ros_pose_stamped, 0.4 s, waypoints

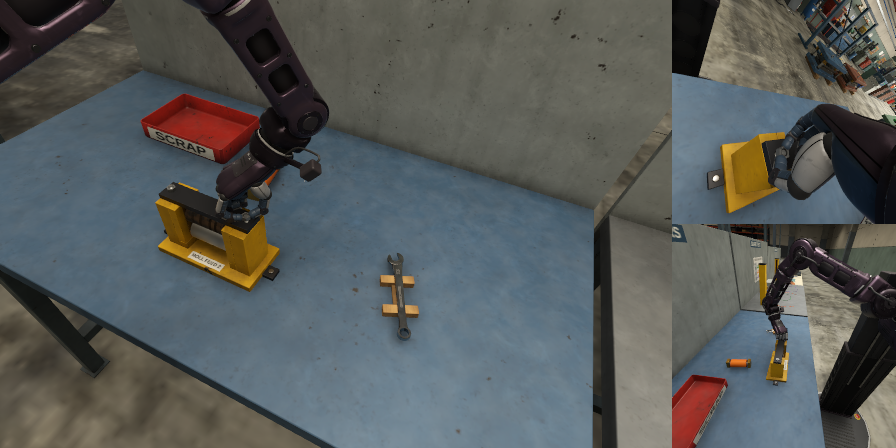R 10 -506 122, 0 -1 -100, 62 79 -1, 2, tips 15 28 90, 15 49 91, 6 36 55, -8 33 50, -17 33 45. Base. Camera -326 -208 573, 34 -60 -72, -84 -54 5
pose: {position: {x: 0.0099, y: -0.5062, z: 0.1223}, orientation: {x: 0.327, y: 0.945, z: -0.004, w: 0.004}}
gripper: {position: 0.0023}
thumb: {thumb_x: 0.0147, thumb_y: 0.0277, thumb_z: 0.0900}
index: {index_x: 0.0154, index_y: 0.0487, index_z: 0.0908}
middle: {middle_x: 0.0058, middle_y: 0.0364, middle_z: 0.0554}
ring: {ring_x: -0.0080, ring_y: 0.0334, ring_z: 0.0502}
little: {little_x: -0.0174, little_y: 0.0327, little_z: 0.0454}
base: {forward: 0.0000, left: 0.0000, turn_left: 0.000}

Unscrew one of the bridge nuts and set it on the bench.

pose: {position: {x: 0.0093, y: -0.5029, z: 0.1228}, orientation: {x: -0.130, y: 0.992, z: -0.001, w: -0.002}}
gripper: {position: 0.0001}
thumb: {thumb_x: 0.0153, thumb_y: 0.0333, thumb_z: 0.0874}
index: {index_x: 0.0164, index_y: 0.0432, index_z: 0.0879}
middle: {middle_x: 0.0058, middle_y: 0.0364, middle_z: 0.0534}
ring: {ring_x: -0.0080, ring_y: 0.0344, ring_z: 0.0482}
little: {little_x: -0.0174, little_y: 0.0337, little_z: 0.0434}
base: {forward: -0.0001, left: 0.0000, turn_left: 0.000}
